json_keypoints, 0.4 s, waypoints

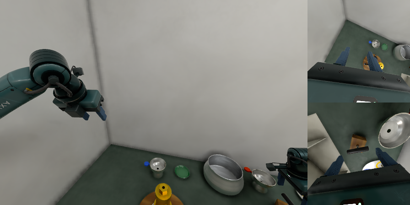R 470 -608 125, -4 -14 -99, 98 -18 -1, 98. L 498 204 494, 59 -3 -81, -5 -100 0, 53. Base. Camera 122 -1 677, 94 -1 -33, -1 -100 0
{"right": {"points": [474.8, -591.5, 243.7, 412.3, -597.8, 125.6, 528.6, -618.6, 124.3]}, "left": {"points": [427.8, 206.7, 591.4, 496.5, 167.2, 494.2, 500.0, 240.1, 494.4]}, "base": [0.0, 0.0, 0.000]}

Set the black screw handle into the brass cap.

{"right": {"points": [469.3, -601.4, 193.9, 406.5, -605.8, 75.9, 522.1, -630.3, 74.5]}, "left": {"points": [427.9, 206.7, 591.4, 496.5, 167.1, 494.2, 500.1, 240.0, 494.4]}, "base": [0.1, 0.0, 0.000]}
